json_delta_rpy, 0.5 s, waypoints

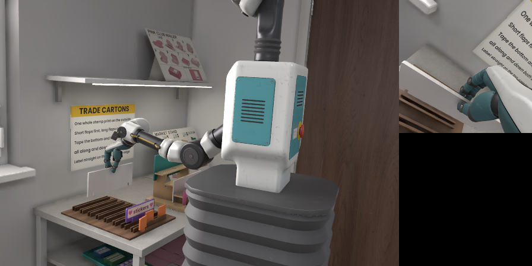R 677 -295 184, 8 -1 -100, 99 -15 8, 1, tips 15 40 125, 24 55 125, 7 56 125, -10 42 56, -22 42 51. Base. Camera -242 906 575, 40 -90 -15, -91 -41 6

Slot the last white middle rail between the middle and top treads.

{"arm": {"position": {"x": -50.7, "y": -92.6, "z": 160.2}, "rotation": {"roll": -0.2, "pitch": 0.5, "yaw": 0.9}, "grip": 0.00, "thumb": {"thumb_x": 2.0, "thumb_y": 17.7, "thumb_z": -6.6}, "index": {"index_x": -1.9, "index_y": -8.4, "index_z": -2.7}, "middle": {"middle_x": -1.3, "middle_y": -8.2, "middle_z": -3.9}, "ring": {"ring_x": -0.2, "ring_y": 0.2, "ring_z": -0.1}, "little": {"little_x": 0.4, "little_y": 0.0, "little_z": -0.2}}, "base": {"forward": 0.0, "left": 0.1, "turn_left": 0.0}}
